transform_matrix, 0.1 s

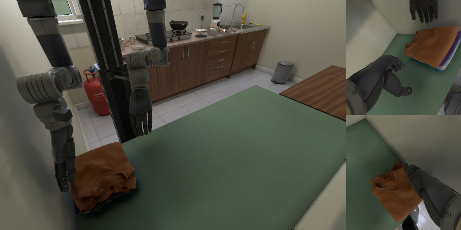R 443 -232 956, 1 55 -83, 34 -78 -52, 29, tips 55 104 74, 26 143 97, 5 153 102, -17 145 98, -39 121 88. L 386 -48 956, 0 0 -100, -87 49 0, 64, tips 15 -7 124, 21 -86 125, 4 -86 125, -13 -86 122, -27 -89 109. Base. Camera 838 -180 1354, -67 42 -61, 54 84 -2
right matrix: 0.939 0.343 0.012 0.443 0.279 -0.784 0.554 -0.232 0.199 -0.517 -0.833 0.956; gripper: 0.029; thumb: 0.055 0.104 0.074; index: 0.026 0.143 0.097; middle: 0.005 0.153 0.102; ring: -0.017 0.145 0.098; little: -0.039 0.121 0.088
left matrix: -0.486 -0.874 0.000 0.386 -0.874 0.486 -0.001 -0.048 0.001 0.000 -1.000 0.956; gripper: 0.064; thumb: 0.015 -0.007 0.124; index: 0.021 -0.086 0.125; middle: 0.004 -0.086 0.125; ring: -0.013 -0.086 0.122; little: -0.027 -0.089 0.109
base: 0.000 0.000 0.000

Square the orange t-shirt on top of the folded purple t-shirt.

right matrix: 0.941 0.338 0.019 0.444 0.271 -0.785 0.557 -0.233 0.203 -0.519 -0.830 0.956; gripper: 0.030; thumb: 0.056 0.104 0.075; ring: -0.017 0.145 0.097; little: -0.040 0.123 0.085
left matrix: -0.486 -0.874 0.000 0.385 -0.874 0.486 -0.001 -0.048 0.001 0.000 -1.000 0.957; thumb: 0.015 -0.008 0.124; ring: -0.013 -0.087 0.122; little: -0.027 -0.088 0.109
